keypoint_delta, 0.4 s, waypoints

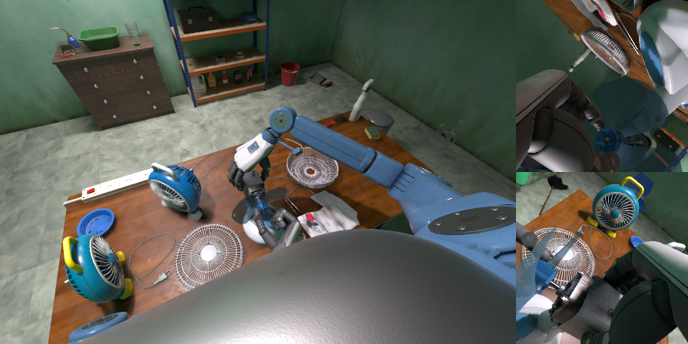R -23 667 505, 0 100 0, -92 0 -40, 69, tips 21 24 177, 30 115 178, 6 114 178, -17 110 173, -39 111 155. L 25 684 388, -53 -6 85, -81 -28 -52, 22, tips 21 -36 177, 21 -95 178, 9 -64 89, -14 -61 79, -31 -59 73. Camera 915, 0 77 64, 100 0 0

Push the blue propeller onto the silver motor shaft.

R501500500485501493513500505t501530494i500481498m500489497r501497500l500500500 L496502499511504508487496492t502486498i502512497m500500500r500500500l501500500
